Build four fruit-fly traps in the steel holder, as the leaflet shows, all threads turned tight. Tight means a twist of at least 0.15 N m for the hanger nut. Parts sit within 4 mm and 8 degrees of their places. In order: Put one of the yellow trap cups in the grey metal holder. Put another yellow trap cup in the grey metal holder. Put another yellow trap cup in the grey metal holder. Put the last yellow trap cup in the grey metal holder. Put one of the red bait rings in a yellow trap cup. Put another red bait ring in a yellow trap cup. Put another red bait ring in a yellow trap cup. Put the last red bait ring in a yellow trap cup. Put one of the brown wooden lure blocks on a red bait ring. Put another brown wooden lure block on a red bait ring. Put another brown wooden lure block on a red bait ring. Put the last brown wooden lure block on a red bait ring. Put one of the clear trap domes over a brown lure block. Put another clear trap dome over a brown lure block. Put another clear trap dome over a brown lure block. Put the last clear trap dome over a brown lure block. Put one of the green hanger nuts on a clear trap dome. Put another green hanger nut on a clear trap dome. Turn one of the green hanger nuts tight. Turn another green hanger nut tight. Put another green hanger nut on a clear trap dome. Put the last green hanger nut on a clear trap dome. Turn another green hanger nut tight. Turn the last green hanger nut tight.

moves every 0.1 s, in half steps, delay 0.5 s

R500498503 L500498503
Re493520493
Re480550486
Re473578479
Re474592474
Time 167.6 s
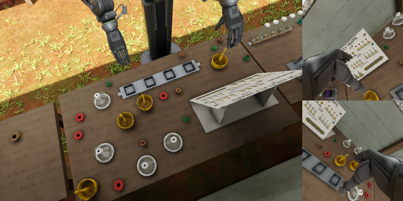C568 R457644363500600500538500408081t513490603i518589604m503590605r489590602l476588586e396589438 L559631367500600500462500592081t513510603i518411604m503410605r489410602l476412586e596582450

Re481586475
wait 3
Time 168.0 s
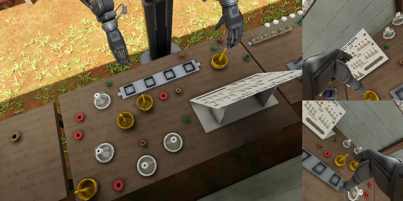C568 R457644363500600500538500408081t513490603i518589604m503590605r489590602l476588586e394595437 L559631367500600500462500592081t513510603i518411604m503410605r489410602l476412586e596581449

hold
hold
hold
B502497500
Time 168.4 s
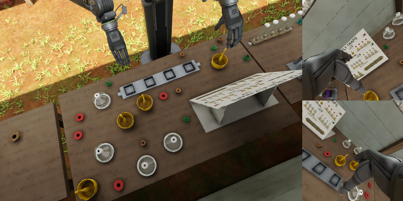C568 R457644363500600500538500408081t513490603i518589604m503590605r489590602l476588586e391606434 L559631367500600500462500592081t513510603i518411604m503410605r489410602l476412586e596582450

L502500504 B506492500
B511484499
B516476499
B521469499
B525463499
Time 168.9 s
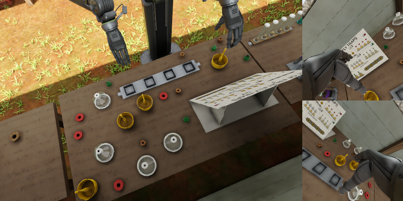C568 R457644363500600500538500408081t513490603i518589604m503590605r489590602l476588586e391606433 L559631367500600500462500592081t513510603i518411604m503410605r489410602l476412586e596582449

B529457499
B532452499
L499498502 B534449498
B536446498
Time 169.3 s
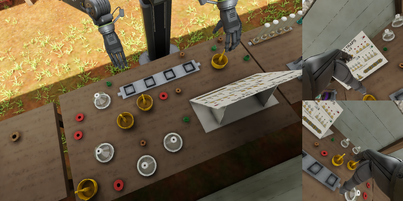C568 R450644353500600500538500407081t513490603i518589604m503590605r489590602l476588586e384606423 L552631357500600500462500592081t513510603i518411604m503410605r489410602l476412586e589582439

B538444498
B538443499
B538444499
B537445498
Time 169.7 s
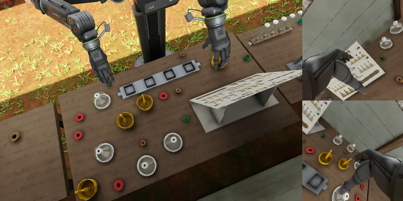C568 R438644335500600500538500407081t513490603i518589604m503590605r489590602l476588586e370606403 L540631339500600500462500593081t513510603i518411604m503410605r489410602l476412586e575582418

B536447498
B533451498
B530456499
B527461499
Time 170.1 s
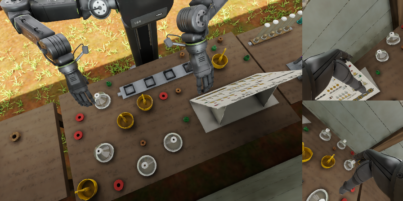C568 R420644310500600500537500407081t513490603i518589604m503590605r489590602l476588586e353606379 L522631313500600500463500593081t513510603i518411604m503410605r489410602l476412586e558582393

B523466499
B518473499
B513480499
B508488500
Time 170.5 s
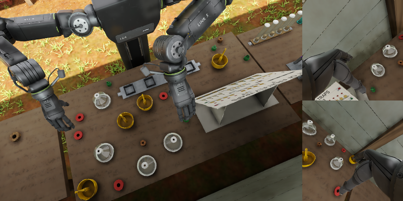C568 R404644288500600500537500407081t513490603i518589604m503590605r489590602l476588586e338606358 L506631290500600501463500593081t513510603i518411604m503410605r489410602l476412586e544582371

B504495500
hold
hold
hold
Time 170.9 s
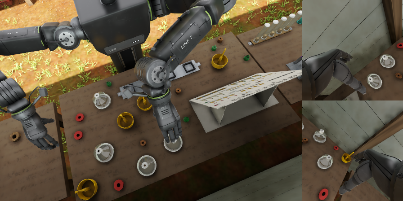C568 R394644273500600500536500407081t513490603i518589604m503590605r489590602l476588586e329605346 L495631275500600501463500593081t513510603i518411604m503410605r489410602l476412586e535582358

hold
hold
Lt500503499i500496498m500498499
Lt500510495i500489494m500493496r500496498l500498499
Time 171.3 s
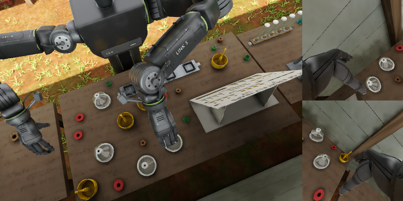C568 R393644272500600500536500407081t513490603i518589604m503590605r489590602l476588586e329606345 L495631275500600500463500593081t513510603i518411604m503410605r489410602l476412586e534582357

Lt498515491i500485491m500485491r500490494l500494496
Lt500517488i500482488m500484490r500483489l498487490
Lt500512490i500487490m500489492l498486487
Li500491492m500492493l499490490
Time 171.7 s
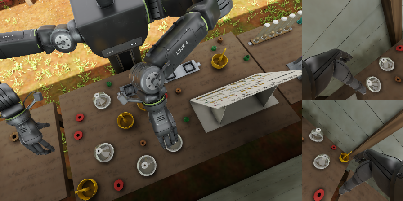C568 R393644272500600500536500407081t513490603i518589604m503590605r489590602l476588586e329606345 L495631274500600500463500593081t513510603i518411604m503410605r489410602l476412586e534582356

Li500494494r500494495
Li500495494l499497496
Li500496495l499497496
Li500497496
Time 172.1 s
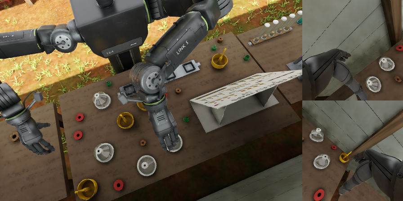C568 R393644272500600500536500407081t513490603i518589604m503590605r489590602l476588586e329606345 L495631274500600500463500593081t512527593i517397597m503395596r489397594l475404580e534582356

Rt500497499i500504498m500502499 Li500500499
Rt500490495i500512494m500508496r500505498l500502499
Rt499484490i500516490m500513492r500509495l499508495
Rt498483488i500517488m500514490r500516489l499511491
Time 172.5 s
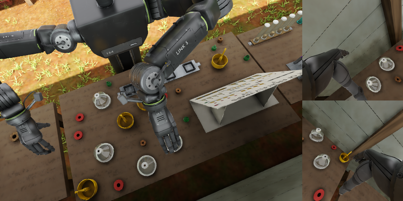C568 R393644272500600500536500407081t513490603i518589604m503590605r489590602l476588586e329606345 L495631274500600500463500593081t512531589i517390592m503389591r489389588l475397572e534582356

Rt500488490i500514489m500513490r500516488l498515486
Rt501494494m500509493
Rr500506495
Rl499503496
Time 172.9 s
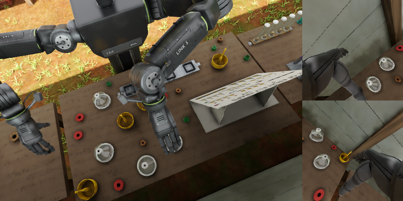C568 R393644272500600500536500407081t512480599i518597601m503597602r489594600l476590584e329606345 L495631274500600500463500593081t512531589i517390590m503389591r489389588l474395571e534582356

R500500503t500503502i500494504m500496503r500496503l502496504 Lt500497503i500505504m500503503r500504503l501503504
R501504496501500498500t500504504i500493505m500495504r500495504 L498504503498504503500t500496504i500506505m500505504r500506504l502505505
R499512487502500494500t500504504i500493505m500495504r500495504l502495505 L492512504498510506500i500506505m500505504r500506504l502505505
R498526474504502488500t500503503i500495504m500495504r500496504 L482522505496518512500t500497502i500505504m500505504r500505504l501503504
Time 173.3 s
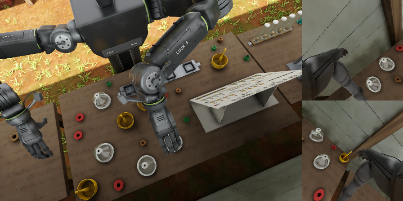C568 R393644272500600500536500407081t512469590i518610591m503609592r489609589l474604572e329606345 L495631274500600500463500593081t512531589i517390590m503389591r489389588l474395570e534582356

R499540463507502483500t500502502i500497502r500496503 L474534506494524515500m500505503r500504503
R498554450508504479500t500502502 L465550512493530520500t500498502m500504503
R499566438508504474500t500503502 L458562515494536523500t500497502
R499574431510504472500i500498501m500498500 L452574523497538525500t500497502m500499500
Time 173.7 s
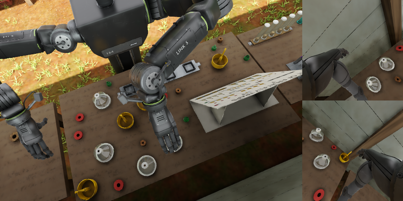C568 R393645271501600501536500407081t513472592i518604595m503606595r489606592l476598578e329607344 L494631274499600500465500594081t512528593i517395595m503394594r489394591l476400575e535582356

R502576428511504471500t500512506i500492504m500495502 L450580526498540528500t500494503i500504502m500502501e533558494
R505574423510504468500t500503501i500499500m500499500 L447586531499540526500t500499501i501500500m501500500
R507572420511506466500t500499499i500503499m500502500 L445590533500540527500m500501500
R511568418511506466500m500503499 L443590536500538527500i500498499m500499500
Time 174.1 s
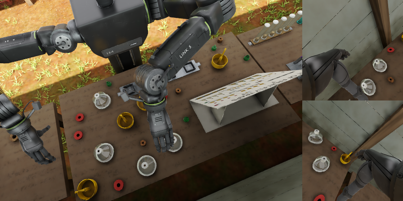C568 R393653263513599505535500406081t513476595i518601597m503602598r489602595l477596579e329616339 L488639275489599498481500598081t512525595i517399597m503398598r489398594l476401577e540588356

R515564415510506465500 L443592536503538527500
R519558413510506465500 L442590537503538527500
R522556413509504467500t500499500 L440590541506540526500
R526552418509504470500 L437586544507540525500e495588479
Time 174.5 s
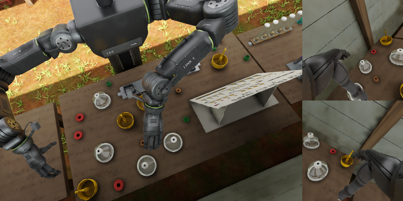C568 R394666250531594512533501406081t513481598i518599598m503600598r489602595l477596579e334637331 L479653280474597502505500600081t512522597i518399598m504399598r489398594l476401577e545598355

R532548427507504473500 L436580546509538526500e489590480
R535544439505504479500 L441572546508534523500e488588486
R537540455504504483500e574514457 L446566545508530520500e485588490
R531536470e556510469 L454558538507526517500e484580491
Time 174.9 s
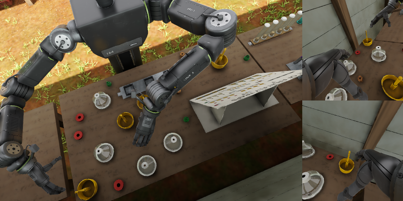C568 R396675237548586516530501405081t513478596i518602597m503602598r489602595l477597579e347652321 L470667285463592510524500597081t512523597i517399597m503398598r489398594l476401577e548612352

R521534483499502494500 L463552532506520512500e481568492
R513528492 L475538522504514508500
R507520497498500499500 L485528514502508504500
L493516510
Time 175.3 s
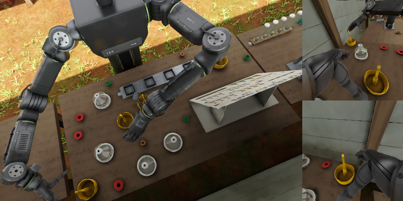C568 R401683224561577519529501404081t513477596i518602597m503602598r489602595l477597579e361655312 L459680293454586524545500589081t512523597i517399597m503398598r489398594l476401577e546626350

R503502502500500500500
hold
L500500503
R500498503
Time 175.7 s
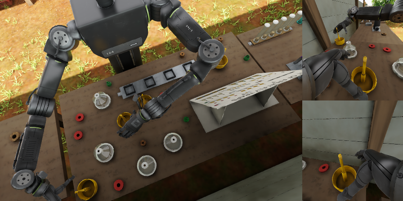C568 R405689221564574519528500404081t513477596i518602597m503602598r489602595l477597579e366657309 L453688298452581532555500584081t512523597i517399597m503398598r489398594l476401577e544636349

hold
hold
hold
hold
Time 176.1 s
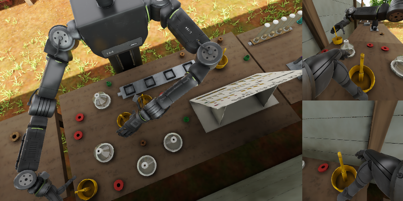C568 R405690221564574519528500404081t513477596i518602597m503602598r489602595l477597579e367657309 L452690298452581533556500583081t512523597i517399597m503398598r489398594l476401577e543637349

R501496506
R503494507 L501498506
hold
hold
L502498504
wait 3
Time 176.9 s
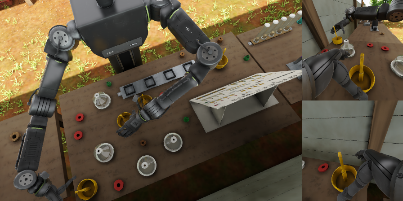C568 R405690221564574519528500404081t513477596i518602597m503602598r489602595l477597579e366658309 L452690298452581533556500583081t512523597i517399597m503398598r489398594l476401577e543637349

R513510509t500504502i500493504m500495503r500496503l500495504 L493510510t500496502i500507504m500506503r500504503l500504504
R525524513t500505503 L486524517502500501500t500494503
R532540513i500493504m500495503r500495503l499494504 L479540522t500495503i500507504m500506503r500504503l500504504
R532546513t500503502i500495503m500496503r500495503l499493504 L481548521i500506503m500504503r500504503l500504503
R525544510i500495503m500496503r500495503l500494503 L486544517499500502500i500505503m500504503r500505503l500504503
R516536509t500502501i500495503m500496503r500496503l500495503 L492536511t500499501i500505503m500504503r500505503l500507505
R508524506t500503502i500495503m500495503r500495503l500495502 L497524508t500498501i500505502m500505502r500505503l500504503
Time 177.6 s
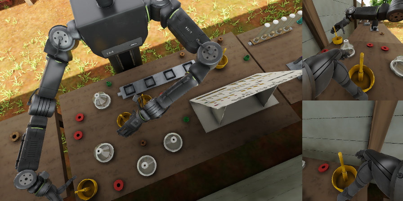C568 R407692222564574519528500404081t513480598i518597600m503598600r489599597l477592583e366659310 L452692299451581533556500583081t512520598i517403600m504402600r489401597l476404580e543637349

R503512502t500504502i500495502m500495502r500495502l500495502 L499514504t500496502i500505502m500506501r500505502l500505503
Rt500505503i500496501m500494501r500494501l500497501 Lt500494503m500506501r500505501l500504502
Rt500506502i500495500m500494500r500495500l500496502 Lr500505500
Rt500501500i500499500m500495500r500495500l500492501 L500500503t500498501i501500500m500506500r500506500l501500500
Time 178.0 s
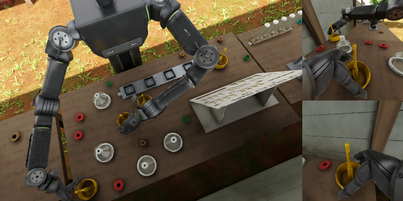C568 R411699223564574519528500404081t513483600i517591603m503594603r490594600l477582589e369662311 L449699302451581533556500583081t512517600i517409604m504407604r490406600l476409584e541642349

Rm500495500r500495500l500492501 Lt500499500r500506500l500499499
Rm500495500r500495500 Lm500505500r500506500
Rm500495500r500495500l500495500 Li499500500m500505500r500506500
Rm500495500r500495500l500495500 Lm500505500r500506500l500499500
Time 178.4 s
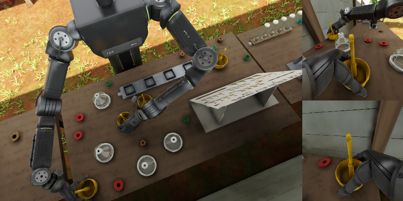C568 R411701223564574519528500404081t513486602i518586605m503588605r490588602l477578590e370663311 L449701302451581533556500583081t513514602i517413605m504413605r490411602l476415587e541643349

Rt500502501i500497501m500499500l500502501 Lt499489504i499502501m500501500r500501500l500502502
Rt499508502i500494501m500499500l500512499 Lt499485505i500505501m500501500l501506504
R502498504t499514503i500491502m500498500 Lt499485505m500502500
Rt499515503i500491502m500495500r500497500 Lt498487504i500505501m500506500
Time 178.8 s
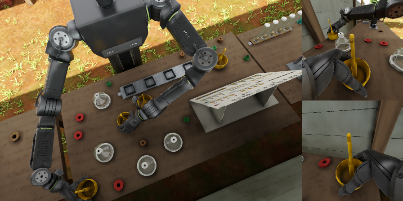C568 R411701223564574519528500404081t513487602i518586605m503581605r490581602l477569592e370663311 L449701302451581533556500583081t513516601i518413605m504419605r490420602l476414586e541643349

Rt499512502m500494500 Lt497487503i500506502m500508500r500502500l500502501
R500492503t499510502i500490502 L499496502
R502480504r500496501 L500486503t498486503i499508502m500509500
R504458508 L500472503t498485503i499510502r500503501e503476495
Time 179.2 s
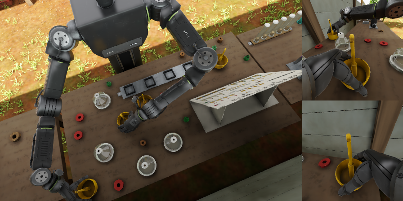C568 R411701223564574519528500404081t513489603i518584605m503581605r490579602l477575592e370663311 L449701302451581533556500583081t514512603i518414605m504418605r490421602l477418589e541643349

R509434519 L502454504e508470499
R514418532 L505440503500504500500e508470499
R525410552 L508430503500510500500e510476502
R532410562 L510428502500516500500e511482505
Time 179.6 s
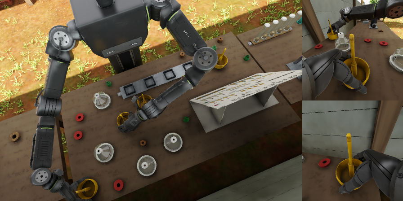C568 R411700223564574519528500404080t513491603i518584605m503582605r489579602l477579590e369663311 L449701302451581533556500583081t513511603i518414605m503418605r489421602l477421590e541643349

R533416565 L512430504500518500500e508484503
R529424557 L512440504500516500500t501485504m501509500
R523436548 L512450504500514500500
R516448536t498511502i499491502r501497500 L509462504500510500500
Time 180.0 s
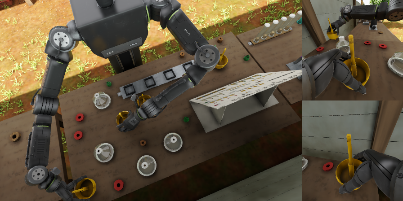C568 R413688227564575518528500404080t513490603i518584605m503581605r489579602l477579590e362661314 L449692302452581534557500582080t512510603i518416606m503419605r489422602l477421590e543637349

R512462525 L508472503499508502500
R507474517 L505482503
hold
hold
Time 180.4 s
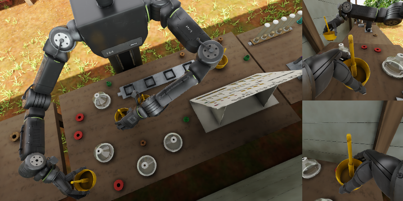C568 R418676236564575518528500404080t513490603i518584605m503581605r489579602l477579590e354658318 L451682302455581538565500576081t513512603i518416606m504419605r489422603l477421590e544634349

hold
hold
Lt499485504i500506502m500508500r500501500 B497501500
B489504500
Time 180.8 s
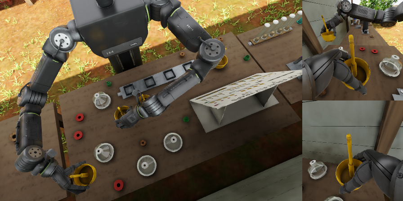C568 R420671239564574519528500404080t513490603i517585605m503581605r490579602l477579590e352657319 L452678303456581540567500574081t514512603i518416606m504419605r489422603l477421590e545634349

L501496506500500500500 B477509500
B465513500
Rt499510502 B456516500
B449519501
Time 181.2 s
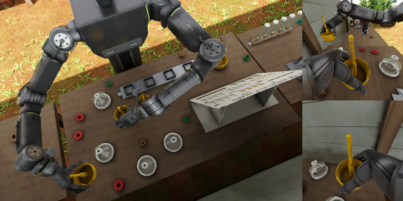C568 R420671240564574519528500404080t513490603i517585605m503581605r490579602l477579590e352657319 L452678303456581540567500574081t513512603i518415605m503419605r489422602l477421590e545634350

B444521501
Lt499486504i498508502r501502500 B441521500
B442521500
B445520501
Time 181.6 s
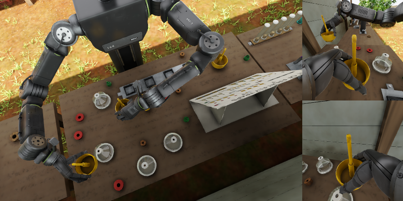C568 R420671255564574519528500404080t512490603i517585605m503581605r490579602l477579590e351657335 L452678318456581540567500574081t513512603i518415606m503419605r489422602l477421590e545633365

B451518501
B459516500
B468512500
B479508500
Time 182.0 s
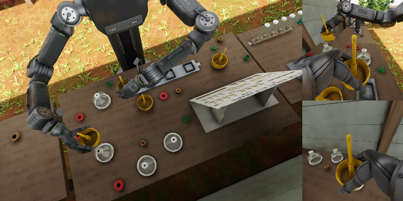C568 R419670282564574519528500404080t512490603i517585605m503581605r490579602l477579590e351657361 L451678345456581540567500574081t513512602i518415606m503419605r489422602l477421590e544634392

B491503500
Rt500509502r500497500
hold
hold
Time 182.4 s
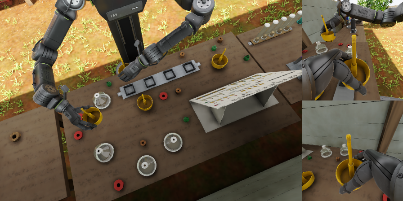C568 R419670303564574519528500404080t512490603i517584605m503581605r490579602l477579590e351657381 L451678367456581539567500574081t513512603i518415606m503419606r490422602l477421590e543634412

hold
hold
hold
hold
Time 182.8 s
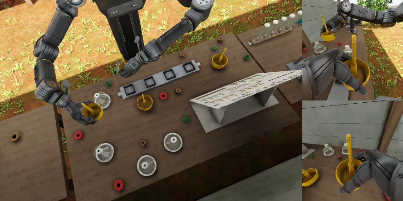C568 R419671303564574519528500404080t513490603i517584606m503581605r489579602l477579590e351657383 L451678367456580540567500574081t513512603i518415606m503419606r490422602l477421590e543634414

hold
R500498503
hold
hold
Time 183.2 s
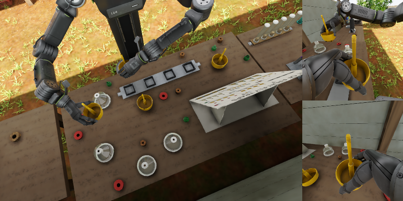C568 R419671304564574519528500404080t513490603i517584606m503581605r489579602l477579590e351657383 L451678368456581540567500574081t513512603i518415606m503419606r490422602l477421590e543634414

hold
R508504513 L513502502
R517510524 L529504503500498500500
R529518545 L554510506500494500500
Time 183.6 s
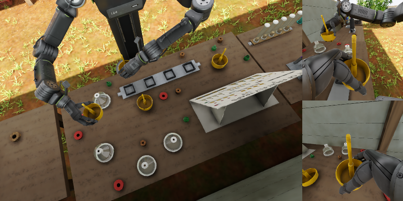C568 R419671304564574519528500404080t513490603i517584606m503581605r489579602l477579590e351657383 L451678367456581540567500574081t513512603i518415606m503419606r490422602l477421590e543634414

R541526563500502500500 L576516510500492500500
R555534582 L600524511500490500500
R564538596500502500500 L615528514500490500500e554516565
R569540604 L625530514500490500500e554516572
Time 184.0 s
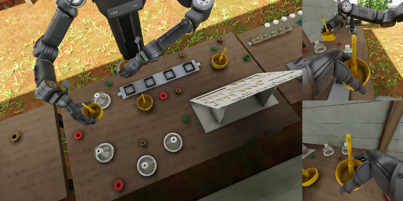C568 R420672306564574519528500404080t513490603i517584606m503581605r489579602l477579590e350657384 L454678367456581539567500575081t513512603i518415606m503419606r490422602l477421590e544634415

R571540608500502500500 L626532515500490500500e550514574
R571538608 L625530517500490500500
R569536604 L622528517500490500500
R562534597501502498500 L615522517501492498500
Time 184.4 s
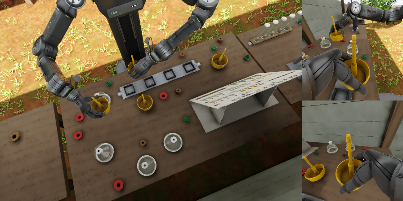C568 R430678319564575518527500404080t513490603i517584606m503581605r489579602l477579590e347659389 L470682369453580537562500578081t513512603i518415606m503419606r490422602l477421590e553637424

R557532586 L602518518501492498500t500485504i498508502m502508501r500502500
R545528571 L585516515
R536528557 L567516513500496500500
R522526538 L543518508
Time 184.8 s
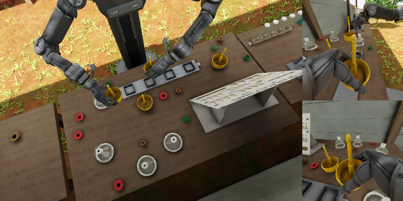C568 R442685337564575517526500403080t513490603i517584606m503581605r489579602l477579590e346664395 L491688371451580534557501582081t513512603i518415606m503419606r490422602l477421590e561640437

R513522524 L525518506500498500500
R506514512 Le500500500
L503506502
hold
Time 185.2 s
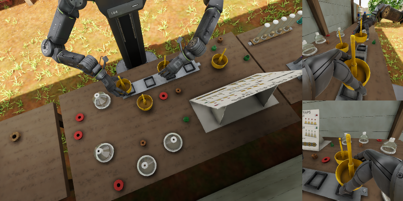C568 R449689347565574517525500403080t513490603i517584606m503581605r489579602l477579590e349672399 L504690373450580533555500584081t513513602i517416606m504419607r489423602l477421590e565641445

Rt498509502r501497500
hold
hold
hold
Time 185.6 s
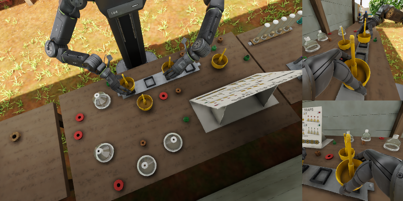C568 R451693350565574517525500403080t513490603i517584606m503581605r489579602l477579590e350674401 L508693373450580532554500584081t513512603i517416606m504419607r489423602l477421590e565642446

hold
R496500499 L497498500
hold
hold
